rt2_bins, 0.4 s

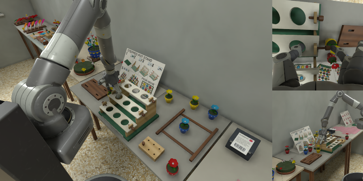R 580 56 131, 4 7 -100, 49 87 9, 86, tips 0 -56 176, 30 125 157, 0 53 178, -30 125 157. Base. Camera -200 -419 856, 72 28 -63, 31 -95 -6

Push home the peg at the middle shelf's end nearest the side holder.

0 126 125 128 128 128 128 145 128 129 127 128 124 130 128 117 127 128 125 131 128 128 128
